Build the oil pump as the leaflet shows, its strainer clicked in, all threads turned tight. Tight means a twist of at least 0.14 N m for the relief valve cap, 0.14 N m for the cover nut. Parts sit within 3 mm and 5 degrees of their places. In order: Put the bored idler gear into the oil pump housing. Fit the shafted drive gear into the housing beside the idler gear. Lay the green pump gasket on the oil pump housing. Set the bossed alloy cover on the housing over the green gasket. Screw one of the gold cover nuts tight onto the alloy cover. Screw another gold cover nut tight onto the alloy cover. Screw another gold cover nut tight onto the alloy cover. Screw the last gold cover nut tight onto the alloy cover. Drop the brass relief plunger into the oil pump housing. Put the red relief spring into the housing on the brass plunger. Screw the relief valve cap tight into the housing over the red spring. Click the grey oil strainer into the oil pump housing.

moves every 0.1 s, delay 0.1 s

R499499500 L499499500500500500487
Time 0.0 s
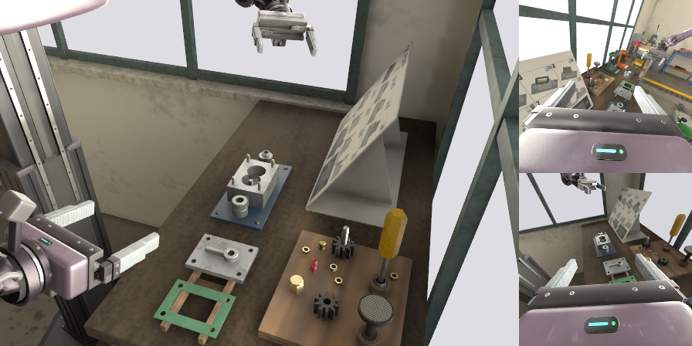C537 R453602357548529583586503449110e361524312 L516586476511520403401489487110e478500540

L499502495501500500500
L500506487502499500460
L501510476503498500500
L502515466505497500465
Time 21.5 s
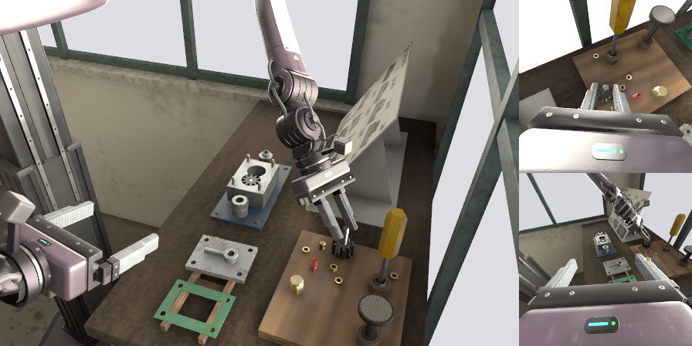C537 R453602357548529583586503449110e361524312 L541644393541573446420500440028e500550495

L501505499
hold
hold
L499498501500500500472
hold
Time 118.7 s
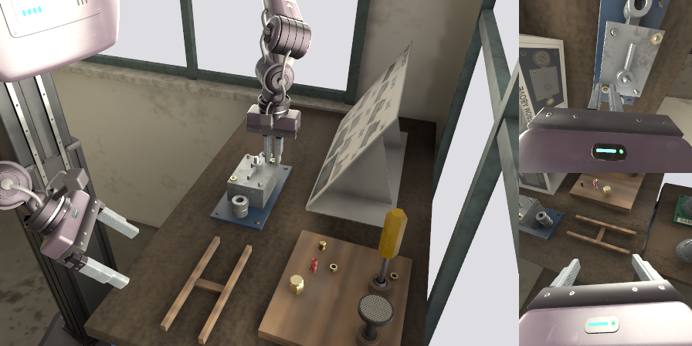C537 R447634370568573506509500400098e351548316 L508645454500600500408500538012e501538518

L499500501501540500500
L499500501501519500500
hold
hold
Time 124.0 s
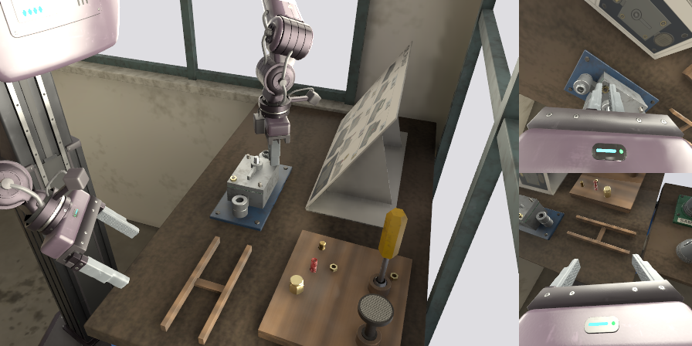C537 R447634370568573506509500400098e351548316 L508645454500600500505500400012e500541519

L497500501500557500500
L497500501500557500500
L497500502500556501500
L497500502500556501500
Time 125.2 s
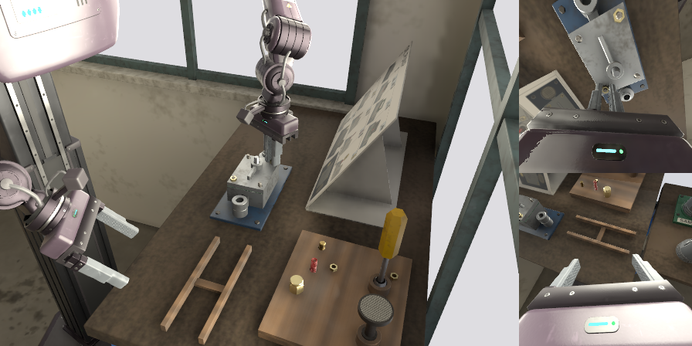C537 R447634370568573506509500400098e351548316 L508645454500600499439500579012e501538518

hold
hold
L500500502500499500510
L500500502500499500508
hold
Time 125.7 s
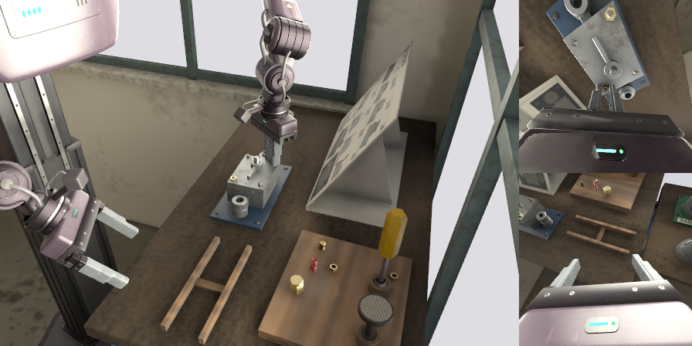C537 R447634370568573506509500400098e351548316 L508645454500600500443500582012e502538518

hold
hold
L499499500
L499499500500496500500
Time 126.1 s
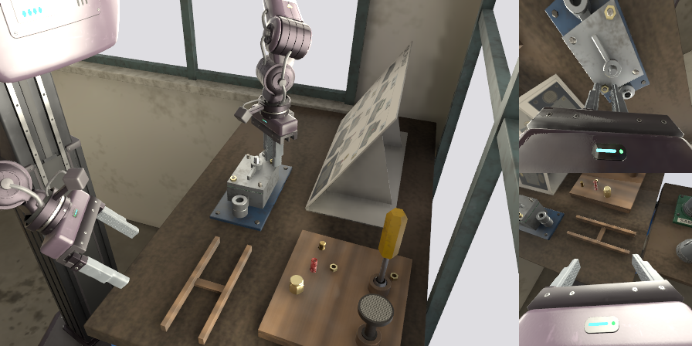C537 R447634370568573506509500400098e351548316 L508645455500600500443500582020e501538518

L499499500500476500500
L499499500500454500500
L499499500500445499500
L499499500500444499500e501500498
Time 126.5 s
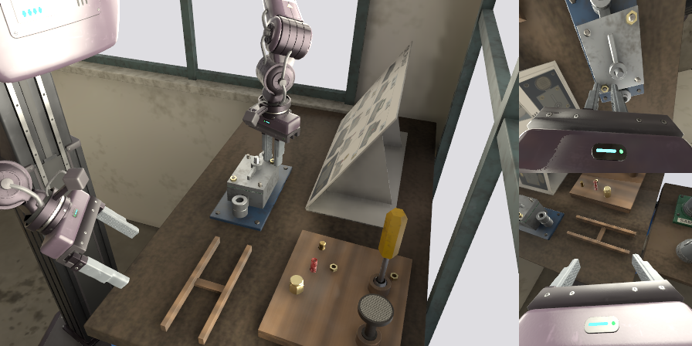C537 R447634370568573506509500400098e351548316 L508645455499600500417500556020e501538518

L499500500500443500500
L499499499500443500500
L499499500500444500500
L499499501500444500500
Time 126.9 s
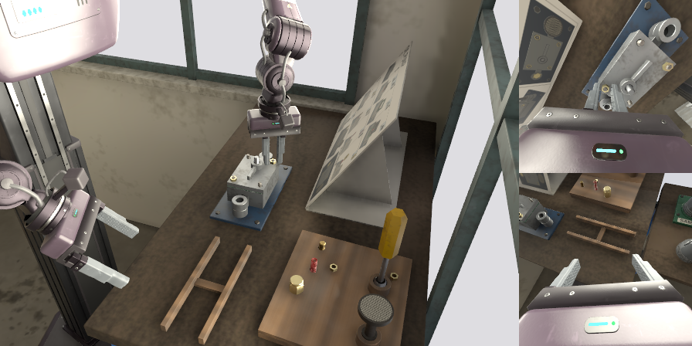C537 R447634370568573506509500400098e351548316 L508645454500600500404500472020e501539518

L499500501500443500500
L499500500500443500500
L499500500500444500500
L499499501500444500500e501500497
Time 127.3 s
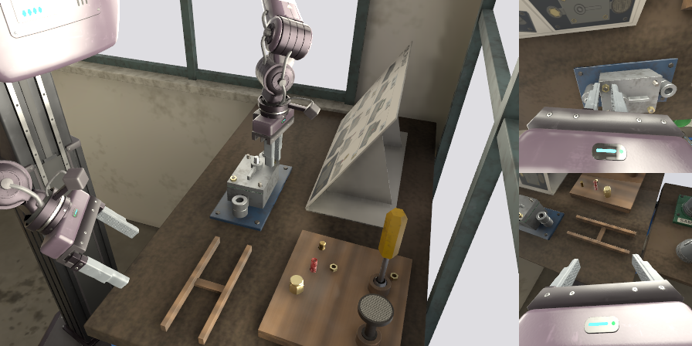C537 R447634370568573506509500400098e351548316 L508645454500600500459500409020e500540519

L499499501500443499500
L499499500500443499500
L499500500500444500500
L500499500500443500500
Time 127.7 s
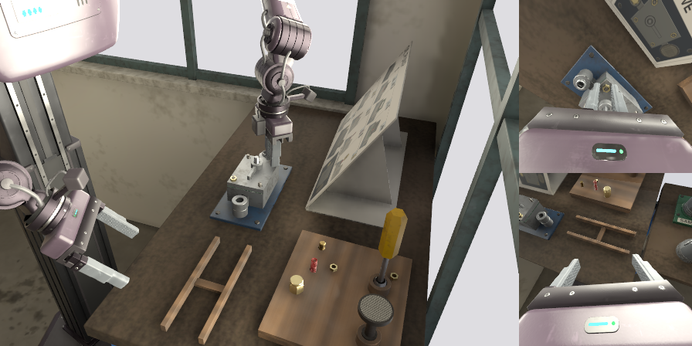C537 R447634370568573506509500400098e351548316 L508645454500600500553500415020e500541519

L499499500500443500500
L499500501500444500500
L499500500500444500500
L499499500500443500500e501501498
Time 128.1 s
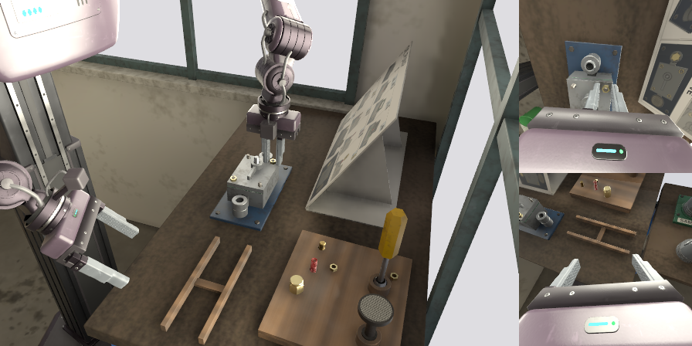C537 R447634370568573506509500400098e351548316 L508645455500600500599500486020e499542520

L499499500500443500500
L499499500500444500500
L499500501500444500500
L499500501500447500480
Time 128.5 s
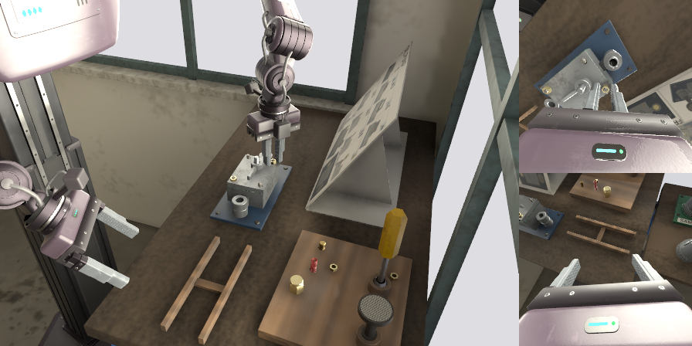C537 R447634370568573506509500400098e351548316 L508645454500600500574500567020e499543520

L499499501500467500500
L499499500
hold
hold
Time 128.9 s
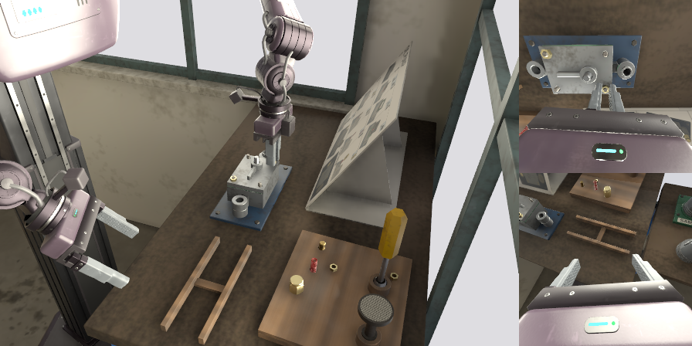C537 R447634370568573506509500400098e351548316 L508645454500600500542500591012e499543520

hold
L499500501500504500500
L499500501500522500500
L499500501500542500500e503497497
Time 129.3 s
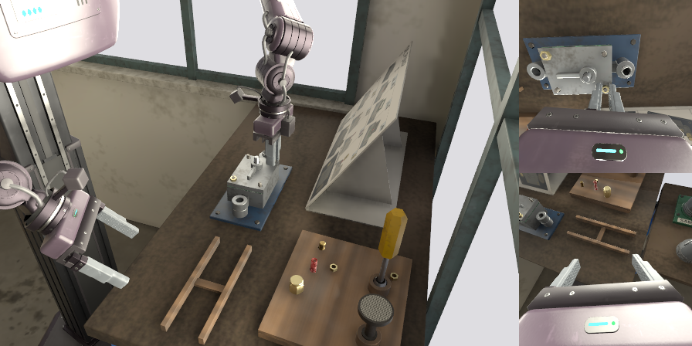C537 R447634370568573506509500400098e351548316 L508645454500600500549500587012e499543520

L499500501500551500500
L499500500500553500500
L499500500500553500500
L499500500500553500500
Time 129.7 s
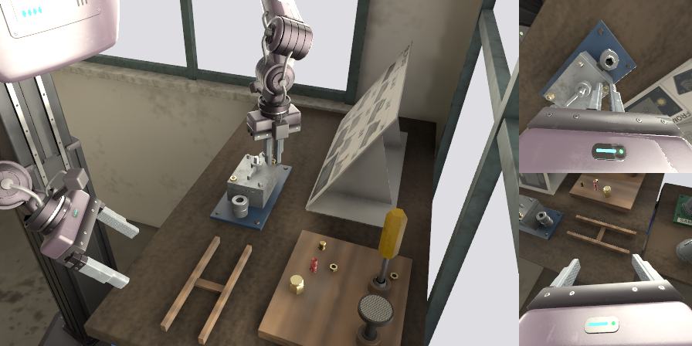C537 R447634370568573506509500400098e351548316 L508645454500600500596500528012e499542520

L499500500500553500500
L498500500500553500500
L498500500500553500500e503496497
L498500500500553500500
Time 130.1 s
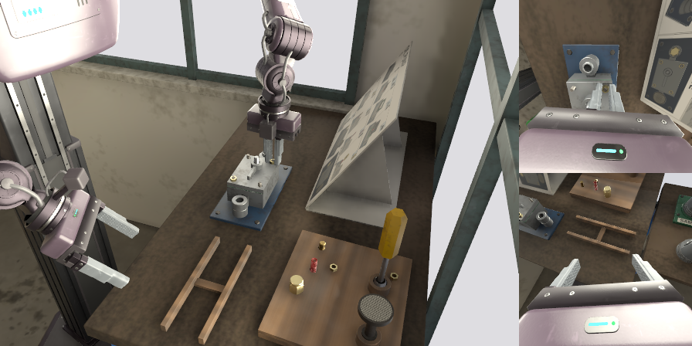C537 R447634370568573506509500400098e351548316 L508645454500600500586500449012e499542520

L498500500500553500500
L498500501500553500500
L498500501500552500500
L498500501500553500500
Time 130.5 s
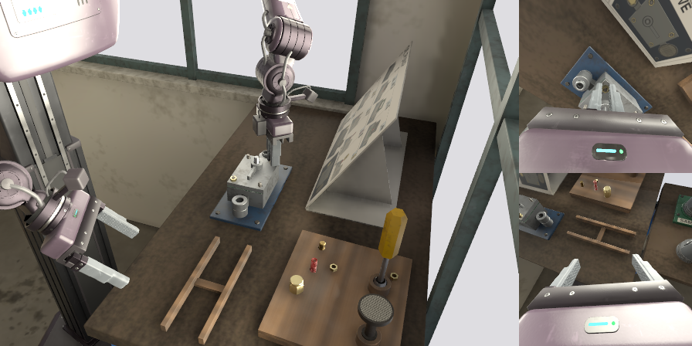C537 R447634370568573506509500400098e351548316 L508645454500600500523500403012e500541519

L498500501500553500500
L498500501500553500500
L498500501500553500500e503497496
L498500501500551500500
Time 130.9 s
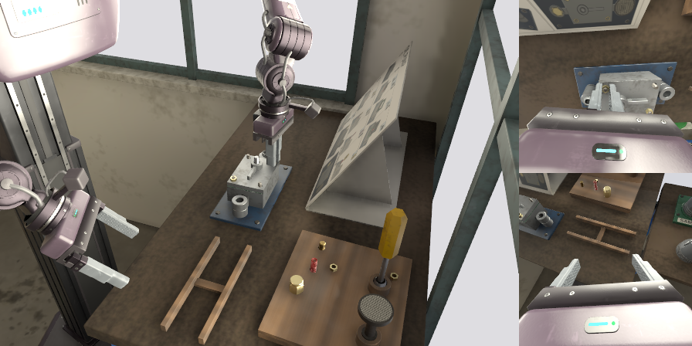C537 R447634370568573506509500400098e351548316 L508645454500600500444500417012e500540519

L498500501500545500500
L498500502500538500500
L498500502501534500500
L498500502501534500500
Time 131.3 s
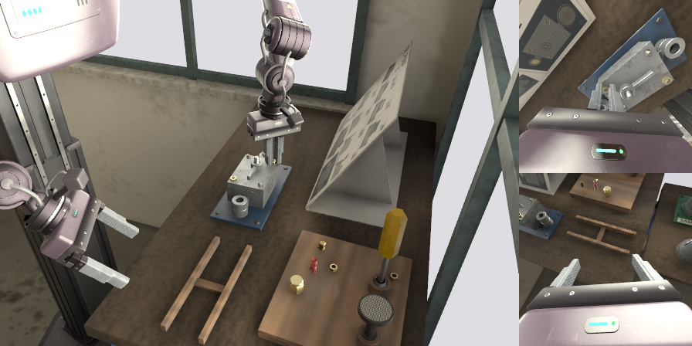C537 R447634370568573506509500400098e351548316 L508645454500600500404500473012e501539519

L498500502500535501500
L498500502500533501500
L499500501500520500500
L498500500500507500500
